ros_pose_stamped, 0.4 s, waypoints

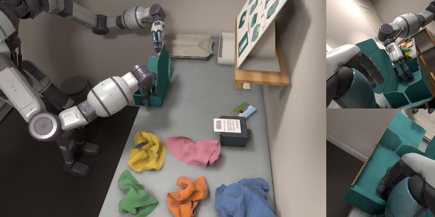R 685 -47 827, -1 -12 -99, 2 99 -12, 50, tips 22 22 153, 30 92 155, 6 93 155. L 675 264 941, 16 -54 -83, -23 79 -56, 49, tips 22 -24 153, 30 -94 155, 6 -93 154. Base. Camera 1023 -957 1728, -19 68 -71, 98 21 -7
right_pose: {position: {x: 0.6849, y: -0.0474, z: 0.8271}, orientation: {x: -0.009, y: -0.998, z: 0.058, w: 0.002}}
right_gripper: {position: 0.0498}
right_thumb: {thumb_x: 0.0215, thumb_y: 0.0225, thumb_z: 0.1528}
right_index: {index_x: 0.0296, index_y: 0.0920, index_z: 0.1548}
right_middle: {middle_x: 0.0059, middle_y: 0.0934, middle_z: 0.1548}
left_pose: {position: {x: 0.6755, y: 0.2644, z: 0.9408}, orientation: {x: -0.136, y: 0.946, z: -0.293, w: 0.040}}
left_gripper: {position: 0.0491}
left_thumb: {thumb_x: 0.0215, thumb_y: -0.0239, thumb_z: 0.1533}
left_index: {index_x: 0.0298, index_y: -0.0935, index_z: 0.1546}
left_middle: {middle_x: 0.0060, middle_y: -0.0934, middle_z: 0.1543}
base: {forward: 0.0000, left: 0.0000, turn_left: 0.000}

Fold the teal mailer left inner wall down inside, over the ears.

right_pose: {position: {x: 0.6853, y: -0.0482, z: 0.8136}, orientation: {x: -0.011, y: -0.997, z: 0.073, w: 0.001}}
right_gripper: {position: 0.0573}
right_thumb: {thumb_x: 0.0215, thumb_y: 0.0227, thumb_z: 0.1528}
right_index: {index_x: 0.0295, index_y: 0.1079, index_z: 0.1548}
right_middle: {middle_x: 0.0059, middle_y: 0.0932, middle_z: 0.1547}
left_pose: {position: {x: 0.6753, y: 0.3096, z: 0.8753}, orientation: {x: -0.157, y: 0.955, z: -0.250, w: 0.036}}
left_gripper: {position: 0.0501}
left_thumb: {thumb_x: 0.0210, thumb_y: -0.0231, thumb_z: 0.1533}
left_index: {index_x: 0.0298, index_y: -0.0933, index_z: 0.1546}
left_middle: {middle_x: 0.0060, middle_y: -0.0938, middle_z: 0.1543}
base: {forward: 0.0000, left: 0.0001, turn_left: 0.000}
